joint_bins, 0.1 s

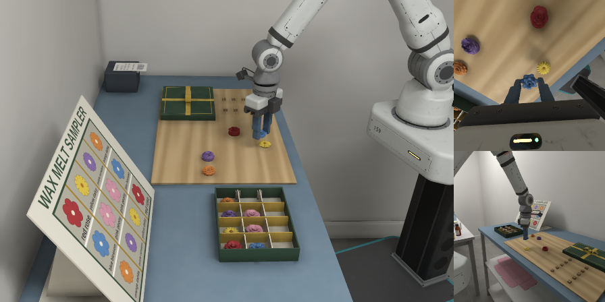R joints 14 32 115 -1 35 51, 522 -115 75, -2 0 -100, -90 -43 2, 35. Torso joints 534. Base. Camera 1108 925 721, -36 -78 -51, -92 40 4

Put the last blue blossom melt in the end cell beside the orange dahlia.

119 131 122 128 131 137 73 128 128 128 128
